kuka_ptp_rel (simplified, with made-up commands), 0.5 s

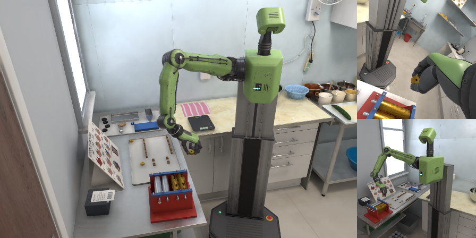R joints -56 134 93 55 40, 390 -321 1139, -2 5 -100, -28 96 5, 18, tips 15 29 124, 24 61 125, 7 63 125, -10 43 56. Torso joints 907. Base. Camera 1535 -140 1973, -85 -18 -49, -19 98 -3

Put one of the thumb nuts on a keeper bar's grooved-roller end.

PTP_REL {A1 0.00, A2 0.15, A3 -0.05, A4 0.13, A5 0.17}
GRIP(3.0)
SET_thumb({thumb_x -0.9, thumb_y 0.5, thumb_z -0.1})
SET_index({index_x 0.1, index_y 1.3, index_z 0.9})
SET_base({forward 70.0, left 1.0, turn_left 2.18})
